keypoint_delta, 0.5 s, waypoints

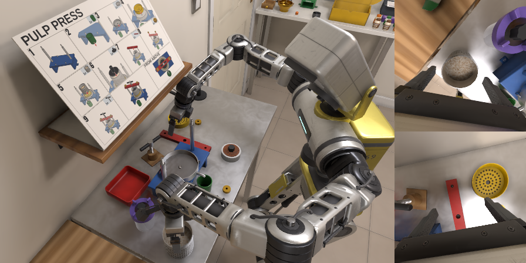R -90 812 859, -22 97 10, 41 0 91, 110. L -66 787 380, 0 100 0, -7 0 100, 110. Base. Camera 894, -1 71 71, 100 1 0

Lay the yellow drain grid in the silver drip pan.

R471527614522508497587507455 B500500500
